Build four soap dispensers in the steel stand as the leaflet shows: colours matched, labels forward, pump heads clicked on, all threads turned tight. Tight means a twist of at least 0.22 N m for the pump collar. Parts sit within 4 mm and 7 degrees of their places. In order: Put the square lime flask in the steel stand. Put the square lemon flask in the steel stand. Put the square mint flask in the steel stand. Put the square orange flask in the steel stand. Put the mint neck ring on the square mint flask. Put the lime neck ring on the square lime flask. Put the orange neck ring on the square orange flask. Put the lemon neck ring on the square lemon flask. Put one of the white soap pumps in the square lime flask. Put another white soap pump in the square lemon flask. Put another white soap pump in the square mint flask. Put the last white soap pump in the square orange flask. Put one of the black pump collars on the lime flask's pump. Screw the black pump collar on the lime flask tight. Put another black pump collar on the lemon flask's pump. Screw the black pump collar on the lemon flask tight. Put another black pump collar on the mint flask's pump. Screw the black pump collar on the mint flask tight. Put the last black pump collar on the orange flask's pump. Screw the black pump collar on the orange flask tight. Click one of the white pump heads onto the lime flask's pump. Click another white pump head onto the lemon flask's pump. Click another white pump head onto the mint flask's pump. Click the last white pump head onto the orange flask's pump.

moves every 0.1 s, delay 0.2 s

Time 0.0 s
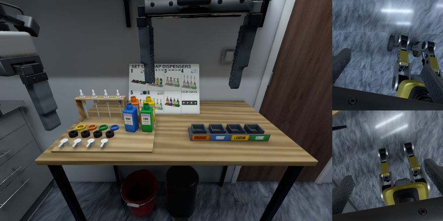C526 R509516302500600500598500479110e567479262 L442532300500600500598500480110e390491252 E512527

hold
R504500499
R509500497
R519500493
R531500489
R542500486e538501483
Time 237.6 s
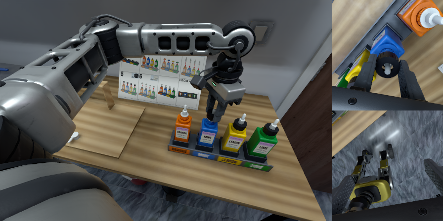C541 R583510251500600500580500440110e605487190 L536578329500600500471500596034e464528338 E537542

hold
L500501500
hold
L500501500500503500504
L500501500500521500500
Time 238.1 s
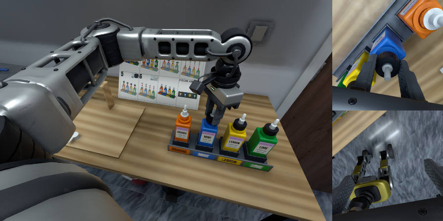C541 R583510251500600500580500440110e606487190 L536581329500600500471500596034e464529338 E537542

L500501500500539500500
L500501500500547500500
L500501500500549500500
L500501500500549500500
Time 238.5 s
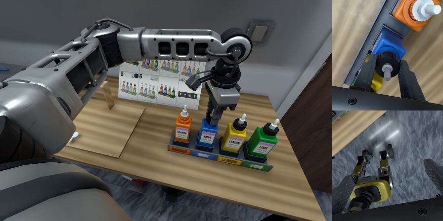C541 R583510251500600500580500440110e606487190 L536581329500600500501500600034e464530338 E537542

L500501500500549500500
L500501500500549500500e499498500
L500501500500549500500
L500501500500549500500
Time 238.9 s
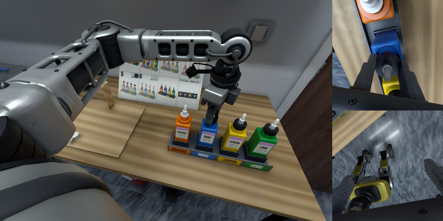C541 R583510251500600500580500440110e606487190 L536581329500600500562500578034e464531338 E537542

L500501500500548501500
L500501500500548501500
L500501500500549500500
L499501500500549500500
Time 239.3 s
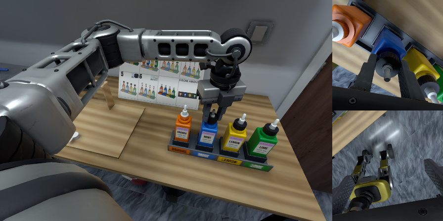C541 R583510251500600500580500440110e606487190 L536582329500600500600500506034e464530338 E537542

L500501500500549501500
L500502500500549501500
L500502500500549501500
L499501500499549500500e499499500
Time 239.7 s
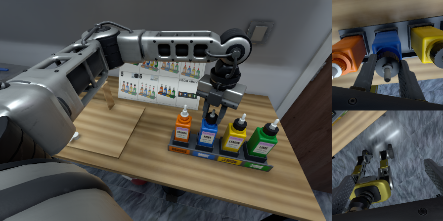C541 R583510251500600500580500440110e606487190 L536582329501600501583500444034e464531338 E537542

L499501500499545500500
L500501500500528500500
L500501500
hold
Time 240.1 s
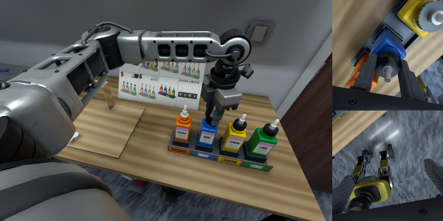C541 R583511251500600500580500440110e606487190 L536582329501600500516500401034e464531338 E537542

hold
L500501500500500501510
hold
hold
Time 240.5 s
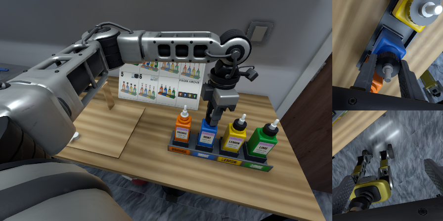C541 R583511251500600500580500440110e606487190 L536582329500600500507500400034e464531338 E537542

hold
L500500500500487499500
L500500500500466499500
L500500500500451500500
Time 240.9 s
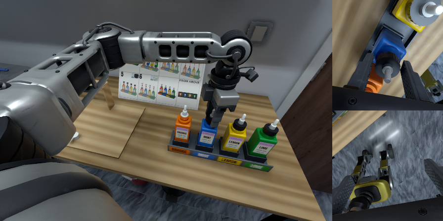C541 R583511251500600500580500440110e606487190 L536582329500600500510500400044e464531338 E537542

L500500500500447500500
Re499500500 L500500500500446500500e500496500
L500500500500446500500
L500499500500447500500
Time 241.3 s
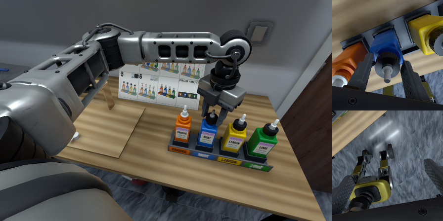C541 R583511251500600500580500440110e606487190 L536582329500600500573500432044e464532338 E537542

L500499500500447500500
L500500500500446500500
L500500500500446500500
L500500500501446500500
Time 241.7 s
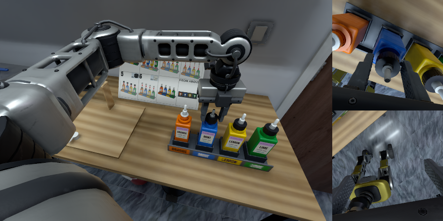C541 R583510251500600500580500440110e605487190 L536582329500600500600500508044e464530338 E537542

L500500500501446500500
L500500500500447500500e499497500
L500500500500447500500
L500500500500446500500
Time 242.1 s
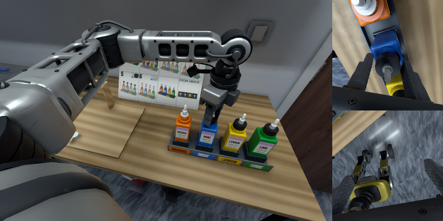C541 R583510251500600500580500440110e605487190 L536582329500600500562500578044e464531338 E537542

L500500500500446500500
L500500500500446500500
L500500500501447500500
L500500500501447500500e499497500
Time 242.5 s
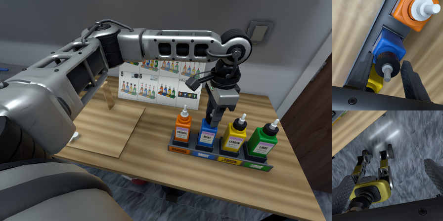C541 R583510251500600500580500440110e605487190 L536582329500600500485500599044e464530338 E537542

L500500500500446500500
L500500500500446500500
L500500500500447500500
L500500500501447500500
